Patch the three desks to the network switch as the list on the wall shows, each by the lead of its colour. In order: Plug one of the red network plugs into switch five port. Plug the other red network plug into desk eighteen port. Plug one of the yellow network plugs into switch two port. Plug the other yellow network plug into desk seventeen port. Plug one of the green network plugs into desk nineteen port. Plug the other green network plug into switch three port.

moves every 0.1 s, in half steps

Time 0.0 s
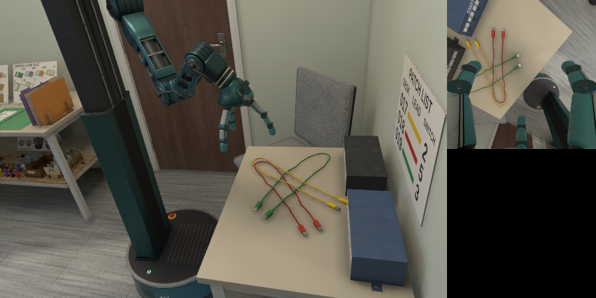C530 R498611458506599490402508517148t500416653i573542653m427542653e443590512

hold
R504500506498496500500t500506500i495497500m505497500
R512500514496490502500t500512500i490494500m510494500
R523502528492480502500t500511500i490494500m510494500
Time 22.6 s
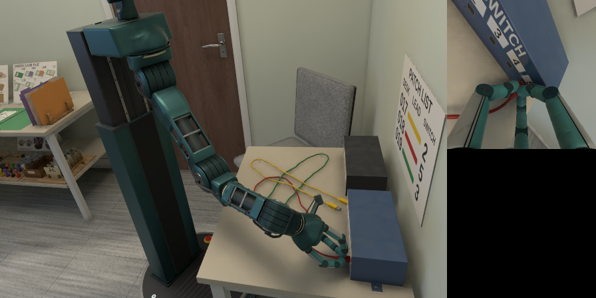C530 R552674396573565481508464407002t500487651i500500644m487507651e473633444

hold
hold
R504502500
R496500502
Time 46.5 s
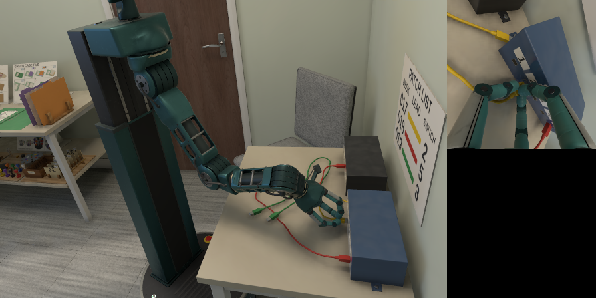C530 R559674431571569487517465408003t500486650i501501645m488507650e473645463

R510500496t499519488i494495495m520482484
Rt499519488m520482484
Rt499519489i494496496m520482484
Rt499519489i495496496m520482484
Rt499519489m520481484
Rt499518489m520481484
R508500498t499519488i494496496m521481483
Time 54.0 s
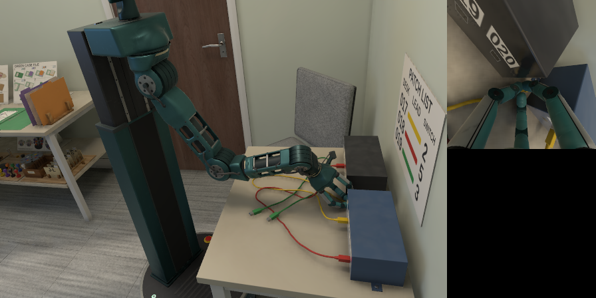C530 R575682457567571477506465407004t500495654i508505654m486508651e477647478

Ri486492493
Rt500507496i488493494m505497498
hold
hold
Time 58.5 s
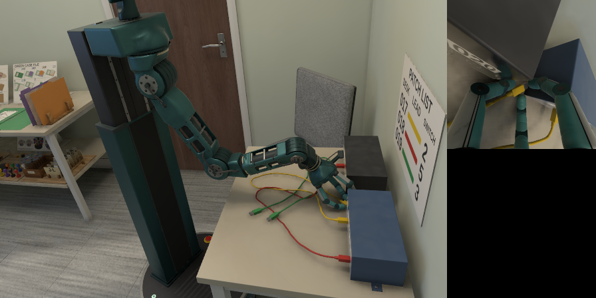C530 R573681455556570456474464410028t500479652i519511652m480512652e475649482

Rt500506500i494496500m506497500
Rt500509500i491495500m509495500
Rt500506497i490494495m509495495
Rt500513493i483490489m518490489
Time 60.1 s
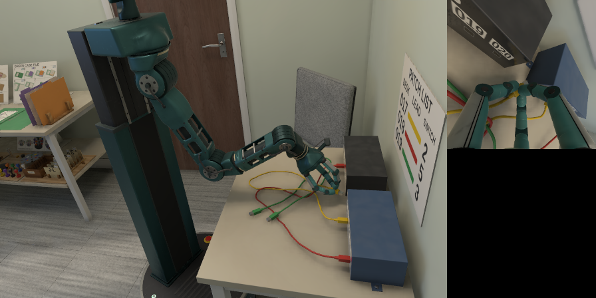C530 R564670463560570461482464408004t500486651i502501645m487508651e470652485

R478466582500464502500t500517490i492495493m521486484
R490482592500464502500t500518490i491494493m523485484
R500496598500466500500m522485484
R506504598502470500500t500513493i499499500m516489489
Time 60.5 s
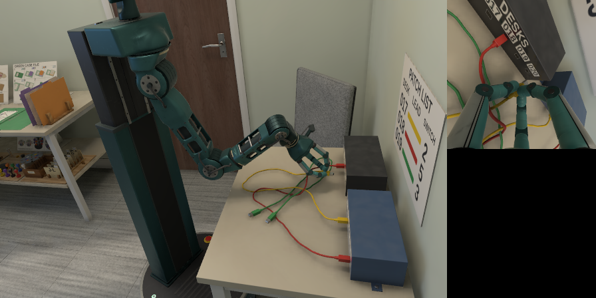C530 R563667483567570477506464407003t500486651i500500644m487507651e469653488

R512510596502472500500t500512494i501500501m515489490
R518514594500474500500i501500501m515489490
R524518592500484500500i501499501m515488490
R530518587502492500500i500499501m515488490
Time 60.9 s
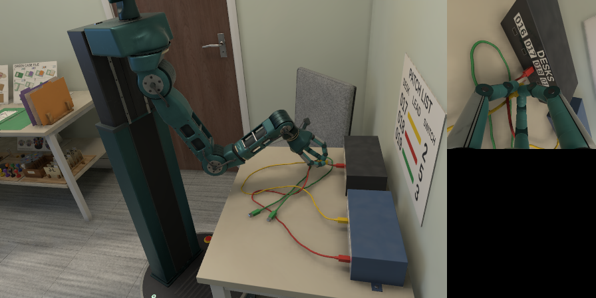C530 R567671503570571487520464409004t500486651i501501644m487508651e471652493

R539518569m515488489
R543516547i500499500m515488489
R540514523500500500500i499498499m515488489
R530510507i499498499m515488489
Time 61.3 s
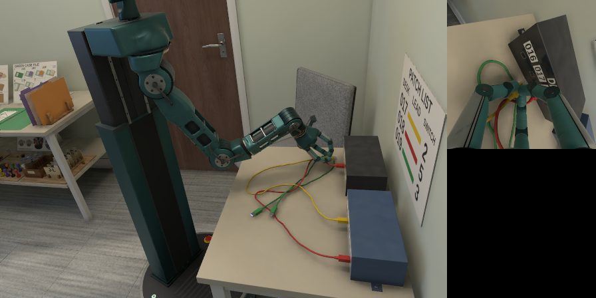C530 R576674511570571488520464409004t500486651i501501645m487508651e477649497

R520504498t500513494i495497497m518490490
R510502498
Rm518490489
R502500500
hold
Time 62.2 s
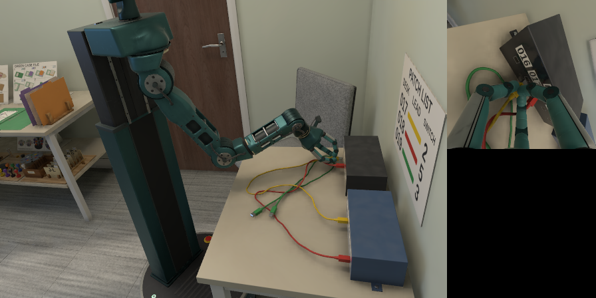C530 R580674511572567483512463408003t500486651i500500645m487508652e478649498

R512500498
R510500498
R510500496
R510500496500500498500
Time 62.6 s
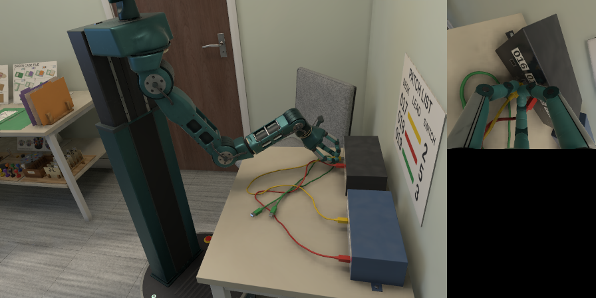C530 R582674510572567481511463408003t500486651i500500644m487508652e479648498

R510500496t500516491i493496495m521488486
R512502496t500518490i491495494m523486484
R512502496t500520489i489493492m526485482
hold
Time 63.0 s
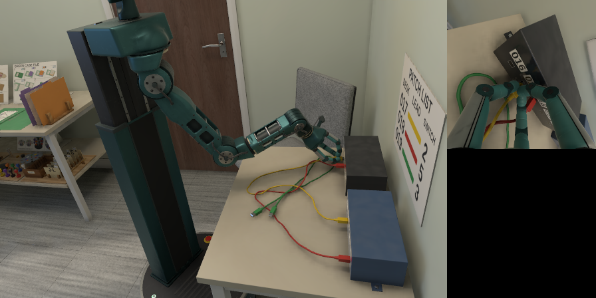C530 R583674510572566482511463408002t500487651i500500644m487507651e480647498

hold
R500502500
R494502502
R488502502
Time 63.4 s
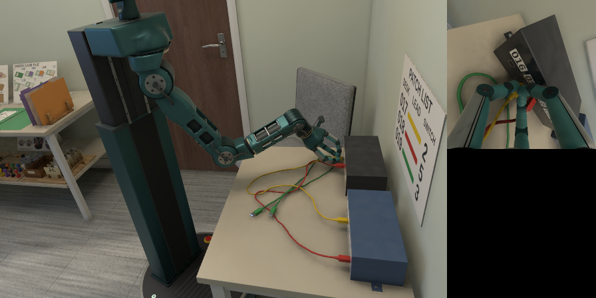C530 R582674510573566481510462408002t500487651i500500645m487507652e479648498

R484500504t500515492i495497496m519489487
R486500504t500516492i494496496m521488486
R492500502t500515492i495497497m519489487
Rt500514493i496498498m518489488
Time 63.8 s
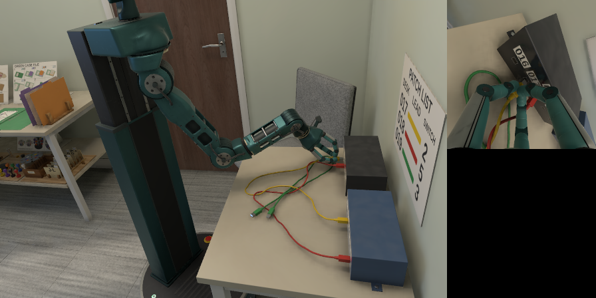C530 R580674510573566481511462408003t500486651i500500645m487507652e477649498

hold
hold
hold
hold
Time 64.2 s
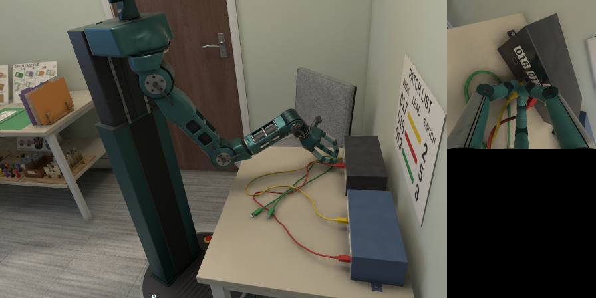C530 R580674511573566481511462408003t500486652i500500645m487507652e477649498

hold
R498500500500500494500
R496498500498500492500
R500500500498500494500
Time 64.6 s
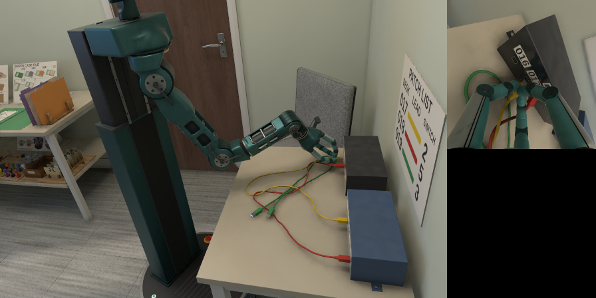C530 R580674510575563481509461408003t500486652i500500645m487507652e476650498

R508498498
R510500496
R510500496
R510500498
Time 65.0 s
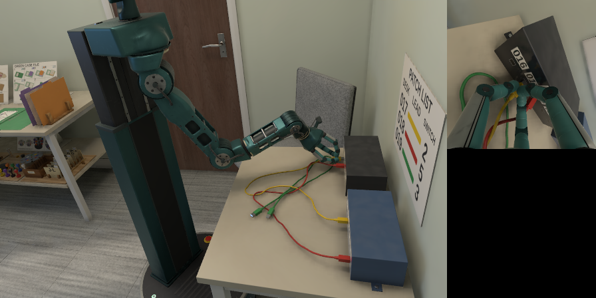C530 R581674510575563481509461408003t500486652i500500645m487507652e476649498

R510500496t500516492i496497497m519488487
R510500496t500518490i493496495m522486484
R512502496t500520488i491495493m524485482
Rt500521488i490494492m525484481
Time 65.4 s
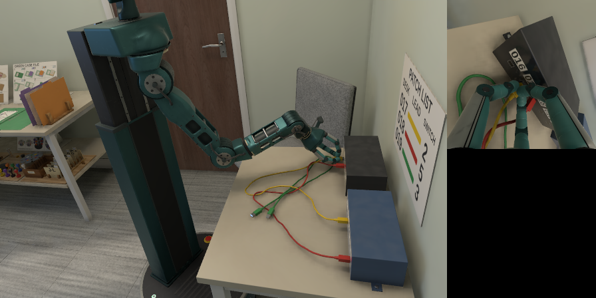C530 R583674510575563481509461408003t500487651i499500644m487507652e478649498

R506500498m525484481
Ri491494493m525484481
hold
Rm526484480
R510502496t500521487i490494492m526483480
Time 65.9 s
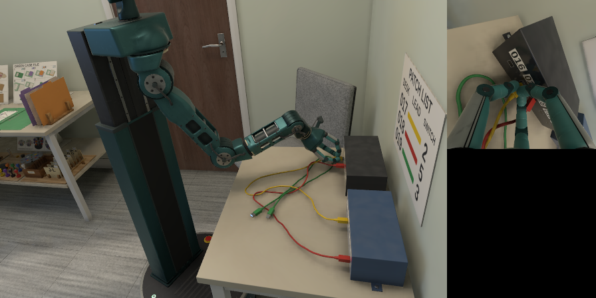C530 R583674510575563481509461408003t500487651i499500644m487507652e478649498

R514502496m526483480
R518502494m526483479
R520502494500500498500i490494493m526483480
R522502492m526483480
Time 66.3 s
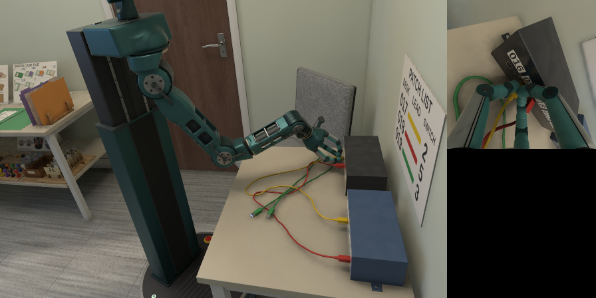C530 R584674509575563481509462408003t500487651i499499644m487507652e479648498

R522504492i491494493m526483480
Rt500521488i489494491
hold
hold
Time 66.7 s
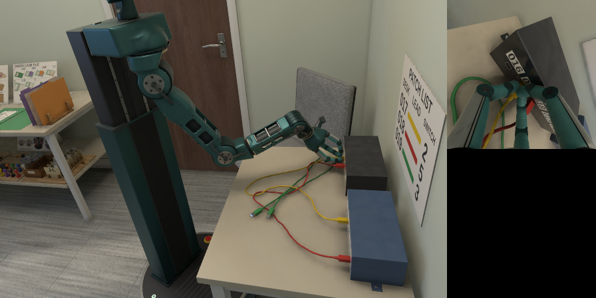C530 R584674509575563482510462408003t500487651i499499643m487507652e480648498

R504502498
R494502502
R492502502
hold
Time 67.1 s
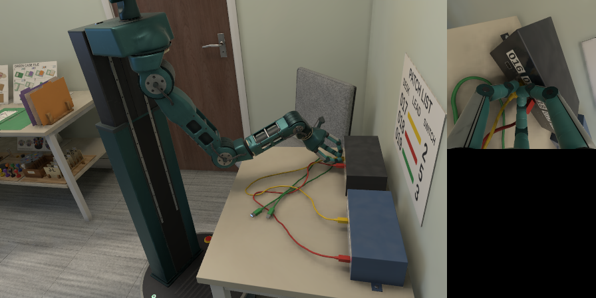C530 R584674509576563481509461408003t500487651i499499643m487507652e478648498

hold
R498498500500500500500
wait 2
Ri490494492m526485480
R500500500
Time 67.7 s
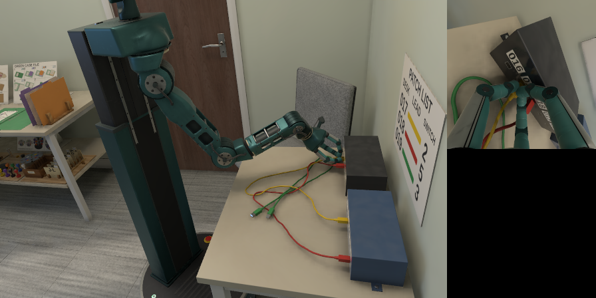C530 R584674509576562481509461408003t500486651i498499643m487507652e478648498

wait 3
Rt500520488i491494493m525485481
Rt500510495i495497497m513492493
Rt500499500i500500501m500500501
Ri501501500m499500500
R500500500t500499500i502501500m499501499
Rt500499500i503502500m499501499
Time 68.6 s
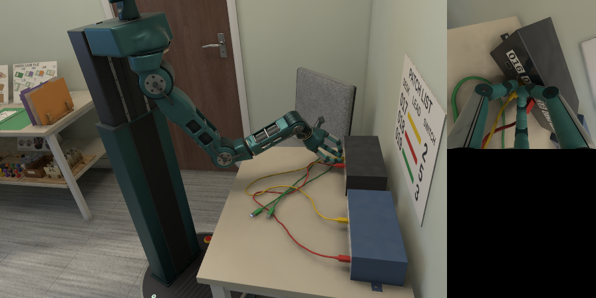C530 R584674509576563481509461408006t500484652i499500643m485509652e478648498

Rt500497499i503502500m498501499
hold
Rt500499500
R492494502t500499501i507504505
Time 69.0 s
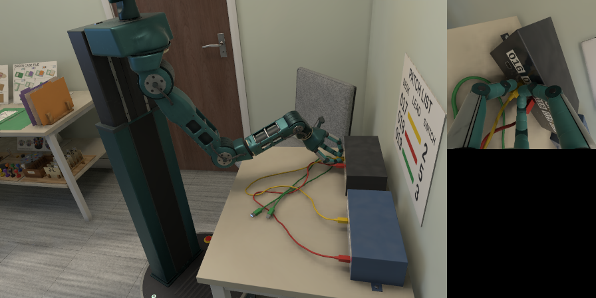C530 R584674509576563481509461408010t500482651i502501643m484509651e478648498

R480484502t500499501i511506507m499500501
R462474497500502502500i512507507
R448468489500508502500t500499501i509505505
R440468479502522500500t500496500i508505502m497502500
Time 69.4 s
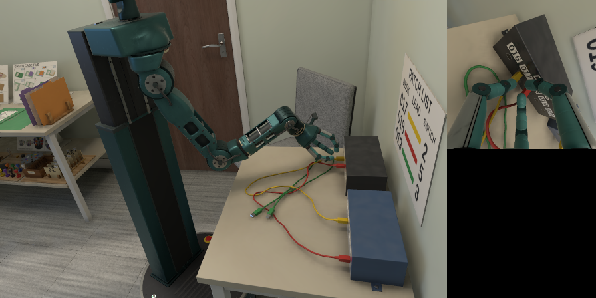C530 R575668508574563478506462408021t500480652i515509652m483510652e474651498

R437472471502538500500t500496500i506503501
R439480465502548502500
R441486461502552502500
R441490457502552500500
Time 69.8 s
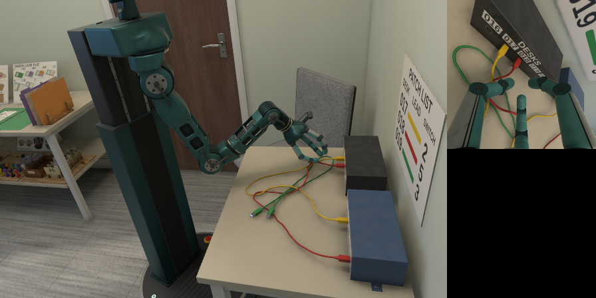C530 R562664500563564456474464410029t500477652i520511652m480512652e466654499

R439492453502552500500
R439494449504552502500
R441496447504552502500
R441498447502552502500
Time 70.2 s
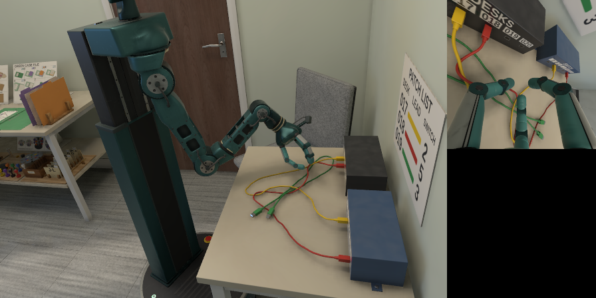C530 R548663488542566438443466425029t500477652i520511652m480512652e461655499

R441500447502552502500
R443502445502552502500
R445504445502552502500
R449506447502550502500
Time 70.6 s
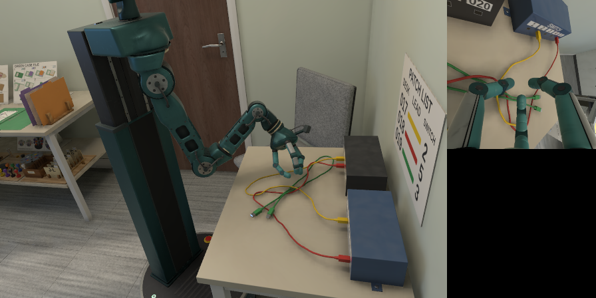C530 R535664476515568428420466451029t500477652i520511652m480512652e459656498

R451508449502550502500
R455510453502552502500
R461510457502552502500
R467510461502552502500
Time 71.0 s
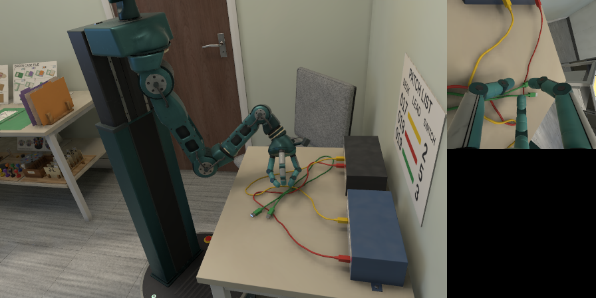C530 R525666467487570429408466483029t500477652i520511652m480512652e461656497

R473512467502550502500
R480512476502546502500
R488510482502538502500
R494510490502528500500
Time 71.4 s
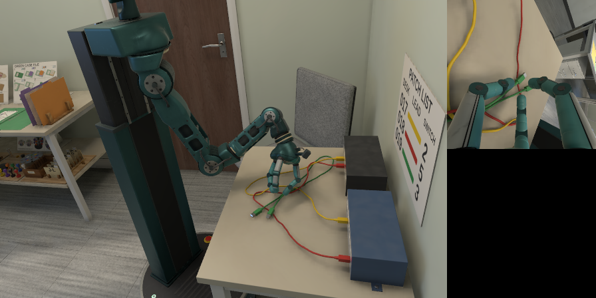C530 R521668462465571438407465512029t500477652i520511652m480512652e466654496

R496508494500522500500
R498506498500514500500
R500504500500506500500
R500502500500502500500
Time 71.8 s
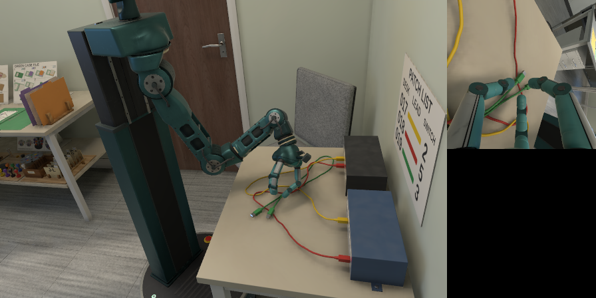C530 R520670462460571442409465520029t500477652i520511652m480512652e468653495

hold
hold
R490504492502500498500t500502500i499499500m502499500
R480510482504498498500t500504499i495497498m505497498
R472518473508496496500t500501500i499499500m501499500
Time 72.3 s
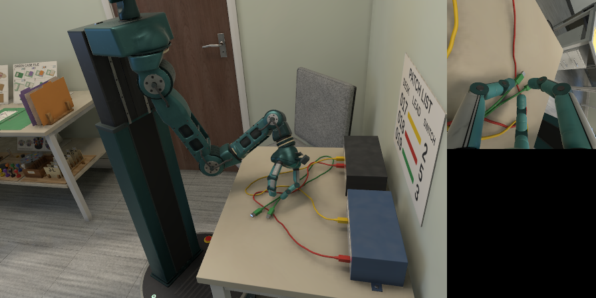C530 R518671460461572443408465520026t500479652i518510652m482511652e466654495

R471524471510496494500t500504499i495497498m505497498
R472530473510496492500t500509497i489494495m511494495
R478534480510496492500t500499501i502501501m498501501
R488532488508496494500
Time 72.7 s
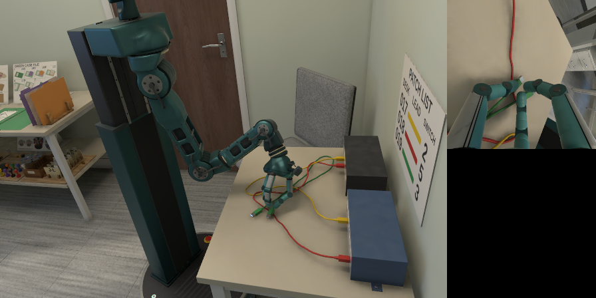C530 R513676455465577446406468515011t500485650i511506649m489507649e457657492

R494526494
R498518498
R500510500
hold
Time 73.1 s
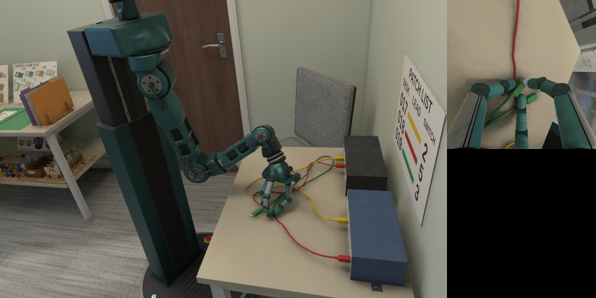C530 R512681454467579448406469513025t500479653i518510652m482511652e454657492

hold
Rt500503500i498499500m502499500
R500504500t500503499i497498499m503498499
Rt500510495i488493494m512493494
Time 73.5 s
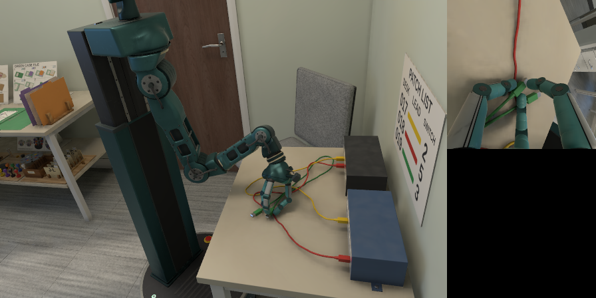C530 R512681454467579448406469513020t500482652i516509652m484509651e454657492

Rt500516492i480488488m520488488
Ri483490490m517490490
Ri491495495
Rt500515493i491495495m518490489
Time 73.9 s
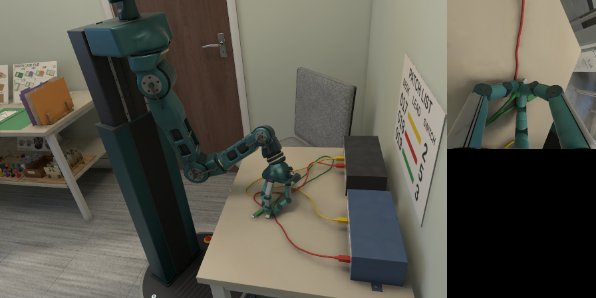C530 R512681454467579448406469513005t500485651i504502645m488507650e454657492

Rt500518491i488493492m521488486
Rt500519490i487493491m522487485
Rm523487485
Ri487492491
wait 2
R508492492
R516480484500498500500
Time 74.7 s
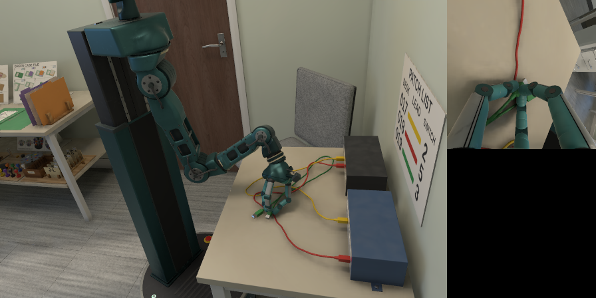C530 R513681454467579448406469513004t500486651i503501645m488507650e455657492

R528464479500490500500t500517491i490494494m521488486
R540456479500480500500t500514493i495497497m516491490
R546458487500466500500
R544468495500456500500
